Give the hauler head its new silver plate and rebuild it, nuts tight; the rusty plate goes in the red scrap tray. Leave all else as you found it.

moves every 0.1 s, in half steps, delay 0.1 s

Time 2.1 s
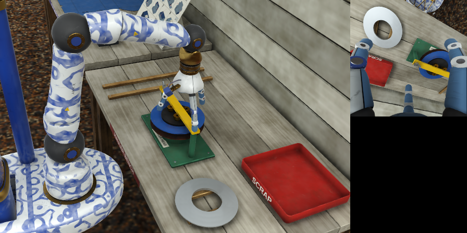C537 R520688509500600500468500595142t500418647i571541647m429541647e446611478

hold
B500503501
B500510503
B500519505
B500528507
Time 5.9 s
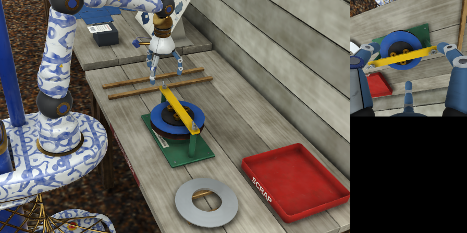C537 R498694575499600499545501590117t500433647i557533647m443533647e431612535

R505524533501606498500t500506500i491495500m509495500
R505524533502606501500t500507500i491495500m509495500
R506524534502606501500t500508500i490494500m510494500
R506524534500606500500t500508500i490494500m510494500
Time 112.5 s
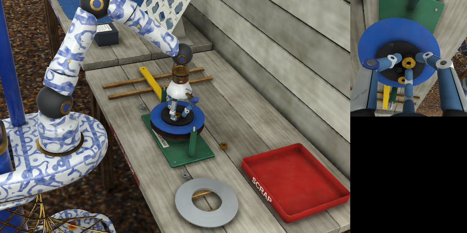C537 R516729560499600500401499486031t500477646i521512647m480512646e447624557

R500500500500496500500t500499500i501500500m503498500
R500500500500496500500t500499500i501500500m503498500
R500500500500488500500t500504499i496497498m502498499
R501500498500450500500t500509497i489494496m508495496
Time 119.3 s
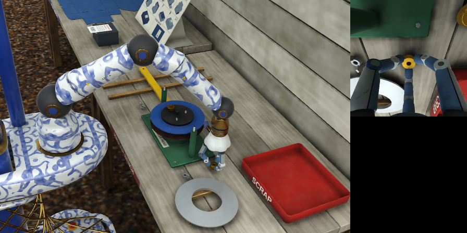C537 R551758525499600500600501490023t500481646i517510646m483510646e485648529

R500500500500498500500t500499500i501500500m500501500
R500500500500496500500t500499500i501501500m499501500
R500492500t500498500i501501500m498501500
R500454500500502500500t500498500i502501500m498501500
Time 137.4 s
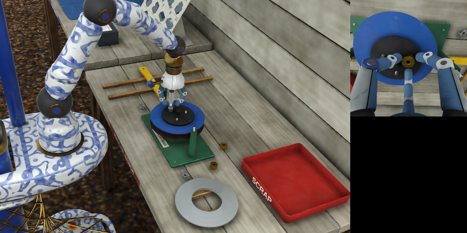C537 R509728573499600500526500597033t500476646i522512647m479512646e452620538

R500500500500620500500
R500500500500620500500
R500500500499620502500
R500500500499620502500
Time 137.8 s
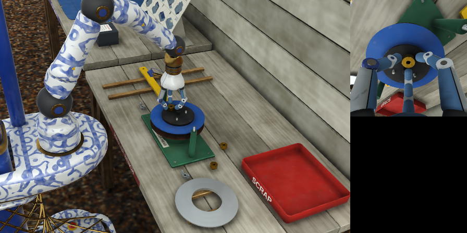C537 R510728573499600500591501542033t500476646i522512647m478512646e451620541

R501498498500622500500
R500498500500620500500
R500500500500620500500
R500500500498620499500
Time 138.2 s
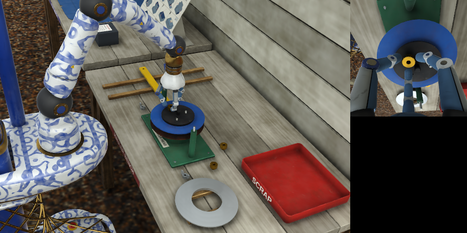C537 R510728573499600500590501456033t500476646i522512647m478512646e449620545

R500500500498620499500
R500500500500620500500
R500500500500620500500
R500498500500622500500
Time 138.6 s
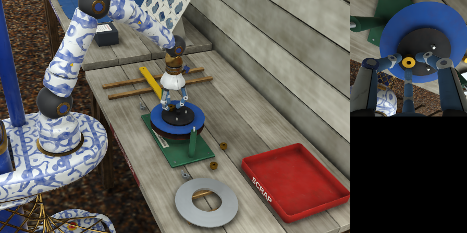C537 R510728573499600500523500403033t500476646i522512647m478512646e447621549

R500498500500620500500
R500500500500620500500
R500500500500620500500
R500504500498620499500
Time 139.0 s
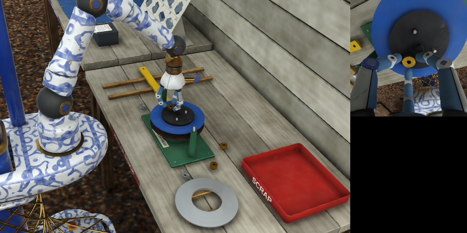C537 R510728573499600500449500414033t500476646i522512647m478512646e445622553

R498508499498620499500e486514540
R498508499500594500500e486516544
R500504500500548500500
hold
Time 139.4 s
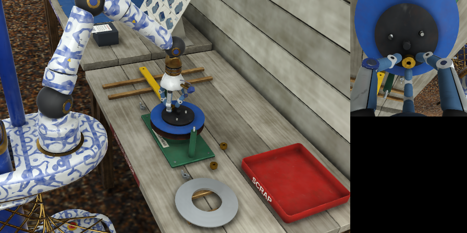C537 R509730573499600500404499473033t500476646i522512647m478512646e442624561

hold
hold
R500500500500498500500t500504500i495498499m504498500
R500500500500496500500e497504507
Rt500504500i495498500m504498500
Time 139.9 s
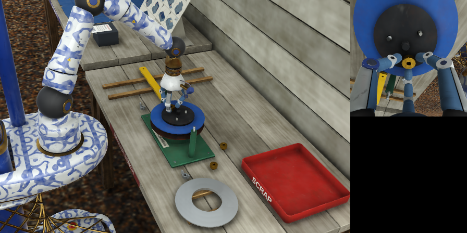C537 R510730573499600500404499473031t500477646i521512647m479512646e442624561

R500498500500496500500t500504500i496498500m504498500
Rt500499500i501500500m505498500
R500500500500488500500t500504498i494496497m506497497
R500500500500450500500t500509496i488493494m511494494
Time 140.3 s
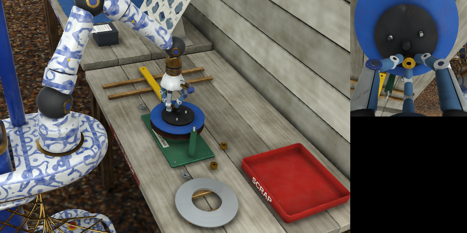C537 R510730573499600500405499470025t500479647i519511647m483510647e441625562

R501500498500406500500i487492494
R501498498500384500500t500509496i488492493m511495494
R500498500500380500500t500510496i487490493m514494493
R500498500500380500500t500511495i486489492m516494492
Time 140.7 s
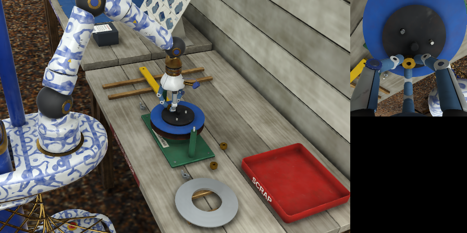C537 R510730573499600500436499424023t500481646i516511646m483508646e443623558

R500498500502380501500t500512495m516493492
R500498500502380501500
R500498500500380500500i485488491
R500498500500380500500
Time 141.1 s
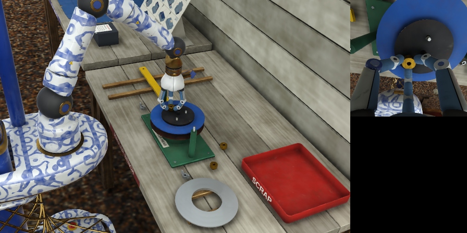C537 R510730573499600500518500402022t500481646i516511646m483508646e446622552

R500498500500380500500
R502498501502380501500
R500498500502378501500m516494492
R500498500500378500500
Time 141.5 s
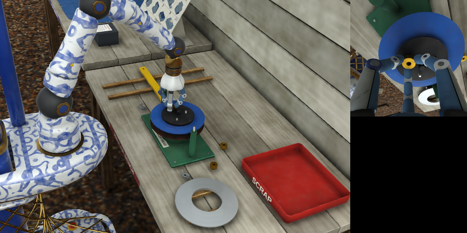C537 R510730573499600500587501451022t500481646i516511646m483508646e448621548

R499500502500380500500
R500500500500380500500
R500498500500380500500i486487492m517494492
R499498502500380500500
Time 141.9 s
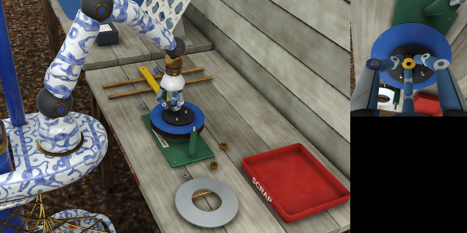C537 R510730573499600500593501537022t500481646i516511646m483509646e450620543

R499500502500380500500
R499500502502380501500
R499500502500378500500
R497500501500378500500
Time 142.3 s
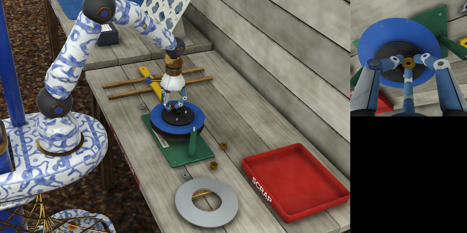C537 R510729573500600500531500595022t500481646i517510646m484509646e452620539

R497500501500380500500
R498500499500380500500
R498500499500380500500
R498500499500380500500
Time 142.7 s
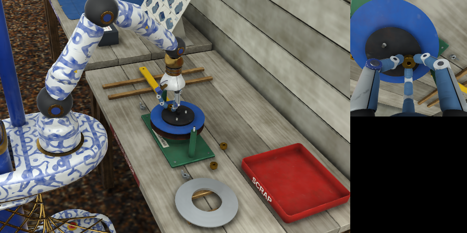C537 R510729573500600500446500584022t500481646i517510647m484509646e454621535

R498500499500380500500
R498500499500380500500
R498500499500380500500
R500500500500378500500
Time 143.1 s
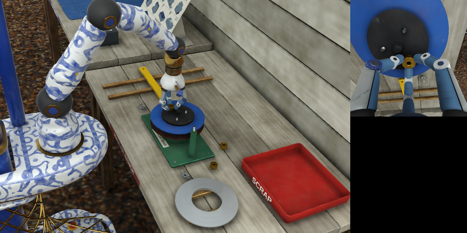C537 R510729574500600500401500513022t500481646i517509647m484509646e457622531

R500500500500388500500
R501500498502430501500e515506478
R501500498502472501500
Rt500510495i487490492m512495494
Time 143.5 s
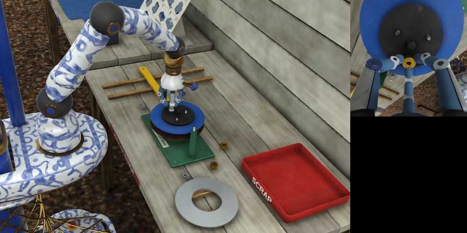C537 R510729573499600500419499441022t500481646i518509647m484509646e460623526

Rt500511495i485489491m514494493
Rt500509496i488491493m511495494
R500500500500502500500t500503499i496497498m504498498
R500500500500504500500t500499500i501500500m500501500e505504494
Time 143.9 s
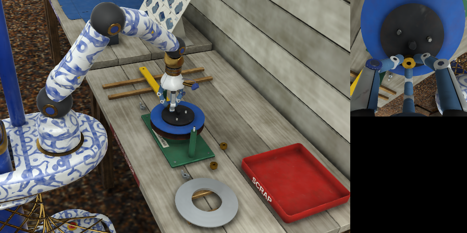C537 R510729573499600500420500440022t500481646i518510646m484509646e460623526

R500500500500504500500t500499500i501500500m499501500e508506488
R501500498500512500500t500498500i501501500m499501500e506504492
R500496500500550500500t500498500i502501500m498501500
R500494500500594500500t500497500i503501500m498501500
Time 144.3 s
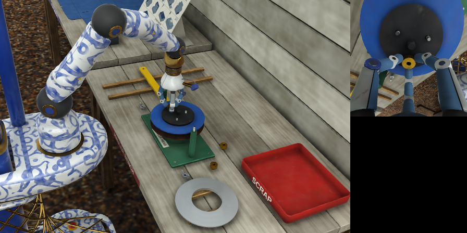C537 R510729573499600500415500448027t500478646i519511647m482511647e461623524

R500494500499616502500t500498500i502501500
R500496500499620502500i501501500m498501500
R500498500500620500500
R500500500498620499500
